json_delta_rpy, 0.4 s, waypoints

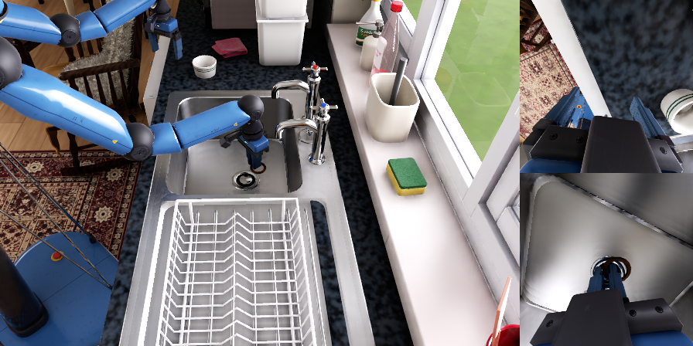R 621 -436 64, 10 2 -100, -18 -98 -3, 14. L 711 85 211, 0 0 -100, 25 -97 0, 94. Camera -98 -1121 1006, 52 48 -71, 68 -73 1

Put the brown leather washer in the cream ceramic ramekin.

{"right": {"position": {"x": 22.1, "y": 56.6, "z": 135.4}, "rotation": {"roll": 2.6, "pitch": -9.7, "yaw": 3.3}, "grip": 0.00}, "left": {"position": {"x": 0.3, "y": -0.1, "z": -0.3}}}
